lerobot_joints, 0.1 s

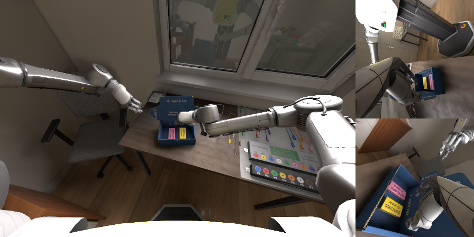R joints 65 49 -95 114 20 -33 29, 597 -39 121, 39 -4 -92, 20 98 5, 46, tips 12 8 134, 16 94 136, 7 47 80, -11 43 71. L joints 91 64 -123 83 -8 60 12, 618 215 241, 32 -46 -83, 81 58 0, 20, tips 14 -25 134, 17 -76 135, 7 -47 80, -11 -43 72. Torso joints 771. Base. Head 0 49. Camera 135 0 706, 66 0 -75, 0 -100 0
{"right_j1.pos": 64.8, "right_j2.pos": 48.8, "right_j3.pos": -95.0, "right_j4.pos": 113.6, "right_j5.pos": 20.3, "right_j6.pos": -32.9, "right_j7.pos": 29.2, "right_grip.pos": 45, "right_thumb_x.pos": 11.6, "right_thumb_y.pos": 7.9, "right_thumb_z.pos": 133.8, "right_index_x.pos": 16.5, "right_index_y.pos": 93.5, "right_index_z.pos": 135.7, "right_middle_x.pos": 7.0, "right_middle_y.pos": 47.2, "right_middle_z.pos": 80.1, "right_ring_x.pos": -10.7, "right_ring_y.pos": 43.3, "right_ring_z.pos": 71.3, "left_j1.pos": 90.6, "left_j2.pos": 63.8, "left_j3.pos": -122.5, "left_j4.pos": 83.3, "left_j5.pos": -7.9, "left_j6.pos": 60.5, "left_j7.pos": 11.8, "left_grip.pos": 19, "left_thumb_x.pos": 14.4, "left_thumb_y.pos": -25.1, "left_thumb_z.pos": 134.0, "left_index_x.pos": 16.7, "left_index_y.pos": -76.1, "left_index_z.pos": 135.5, "left_middle_x.pos": 6.8, "left_middle_y.pos": -46.8, "left_middle_z.pos": 80.4, "left_ring_x.pos": -10.6, "left_ring_y.pos": -43.4, "left_ring_z.pos": 71.8, "t1.pos": 770.7, "forward.pos": 0.0, "left.pos": 0.0, "turn_left.pos": 0.0, "pan.pos": -0.1, "tilt.pos": 48.7}

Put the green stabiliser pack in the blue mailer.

{"right_j1.pos": 62.0, "right_j2.pos": 55.3, "right_j3.pos": -92.9, "right_j4.pos": 115.4, "right_j5.pos": 22.2, "right_j6.pos": -32.3, "right_j7.pos": 33.3, "right_grip.pos": 44, "right_thumb_x.pos": 11.9, "right_thumb_y.pos": 8.5, "right_thumb_z.pos": 133.7, "right_index_x.pos": 16.5, "right_index_y.pos": 93.1, "right_index_z.pos": 135.7, "right_middle_x.pos": 7.0, "right_middle_y.pos": 47.2, "right_middle_z.pos": 80.2, "right_ring_x.pos": -10.7, "right_ring_y.pos": 43.6, "right_ring_z.pos": 70.5, "left_j1.pos": 90.5, "left_j2.pos": 63.8, "left_j3.pos": -122.5, "left_j4.pos": 83.2, "left_j5.pos": -7.9, "left_j6.pos": 60.4, "left_j7.pos": 11.8, "left_grip.pos": 19, "left_thumb_x.pos": 14.1, "left_thumb_y.pos": -25.3, "left_thumb_z.pos": 134.0, "left_index_x.pos": 16.4, "left_index_y.pos": -76.2, "left_index_z.pos": 135.1, "left_middle_x.pos": 6.7, "left_middle_y.pos": -47.6, "left_middle_z.pos": 80.0, "left_ring_x.pos": -10.6, "left_ring_y.pos": -43.5, "left_ring_z.pos": 72.1, "t1.pos": 771.0, "forward.pos": 0.0, "left.pos": 0.0, "turn_left.pos": 0.0, "pan.pos": 0.0, "tilt.pos": 48.7}
